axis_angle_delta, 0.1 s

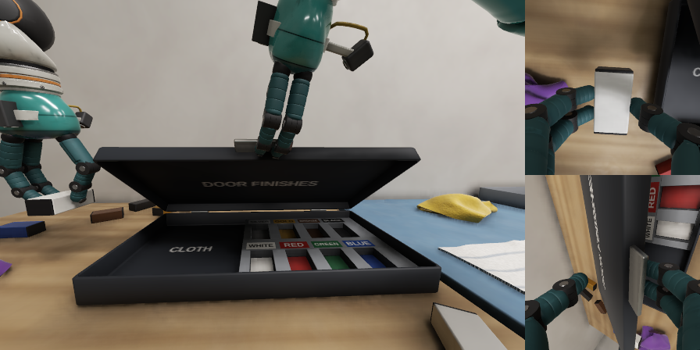R 456 39 217, 50 31 -81, -82 -14 -56, 51, tips 0 -34 146, 12 34 147, -12 35 147. L 419 368 125, 11 2 -99, 18 -98 0, 31, tips 0 24 145, 12 -24 146, -12 -24 146. Base. Camera 193 13 192, 98 14 -14, 14 -99 0

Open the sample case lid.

right position: 3.3 0.6 3.4; rotation: 0.92 -0.34 -0.18 0.2; gripper: 4.9; thumb: 0.0 0.0 0.0; index: 0.0 -0.1 0.0; middle: 0.0 -0.4 -0.1
left position: 0.0 0.0 0.0; gripper: 1.6; thumb: 0.0 -0.9 -0.3; index: 0.0 0.7 -0.2; middle: 0.0 0.7 -0.2
base: 0.0 0.0 0.0
